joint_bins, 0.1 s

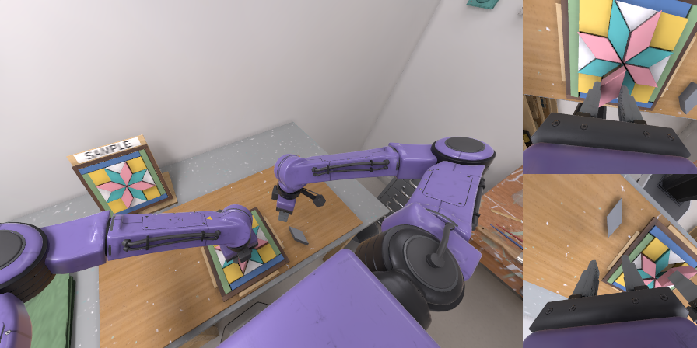R joints 98 84 65 138 -74 -93 42, 340 -280 136, 0 0 -100, -66 75 0, 42. L joints 96 -3 66 103 -68 -77 -58, 309 -95 93, 0 0 -100, -7 -100 0, 33. Torso joints 808. Base. Camera 115 -42 719, 53 -34 -77, -54 -84 0

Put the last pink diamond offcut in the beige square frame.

128 128 128 128 128 128 128 115 128 128 127 128 125 130 129 1 128 128 128 128
